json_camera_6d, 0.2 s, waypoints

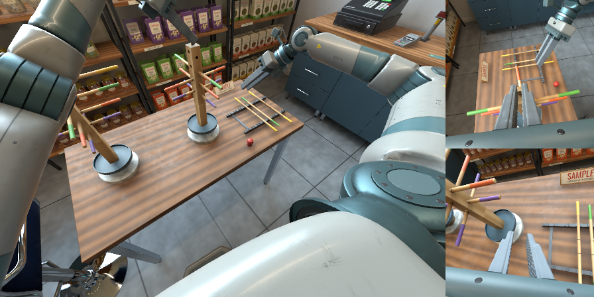R 101 -268 725, -62 31 72, 71 -15 69, 26. L -102 -362 551, 52 19 83, 57 65 -51, 9. Base. Camera 1421, 0 -62 -79
{"right": {"position": [0.101, -0.268, 0.725], "rotation": [-0.324, -0.937, 0.128, 0.711, -0.153, 0.686], "gripper": 0.026}, "left": {"position": [-0.102, -0.362, 0.551], "rotation": [0.633, -0.738, -0.233, 0.569, 0.648, -0.506], "gripper": 0.009}, "base": [0.000, 0.000, 0.000]}

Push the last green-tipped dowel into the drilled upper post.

{"right": {"position": [0.151, -0.259, 0.769], "rotation": [-0.381, -0.920, 0.086, 0.765, -0.262, 0.588], "gripper": 0.026}, "left": {"position": [-0.101, -0.363, 0.552], "rotation": [0.623, -0.745, -0.240, 0.575, 0.644, -0.505], "gripper": 0.000}, "base": [0.000, 0.000, 0.000]}
